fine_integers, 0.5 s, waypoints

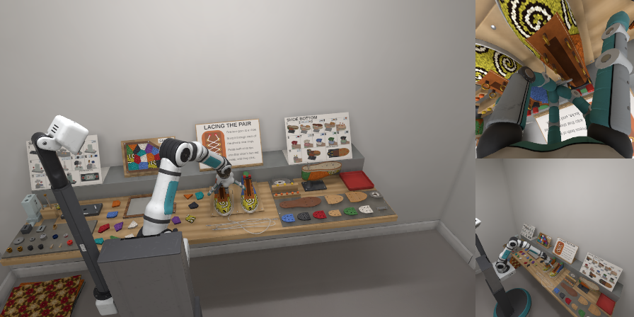R 600 -310 131, 46 -4 -89, 89 4 46, 1, tips 0 -10 133, 104 -34 137, 7 8 133, -4 3 135, -100 -32 139. Base. Camera -833 -279 1203, 85 -6 -53, -10 -99 -5
60018,-30969,13128,19068,19644,4204,119,0,-967,13272,10421,-3395,13680,729,802,13315,-415,325,13480,-9987,-3243,13919,0,0,0

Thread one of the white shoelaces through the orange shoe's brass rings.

54568,-32281,10732,17407,20674,3848,0,0,-667,13072,10562,-3447,13562,375,517,13041,-105,121,13252,-10513,-3415,13537,-16,-25,-2
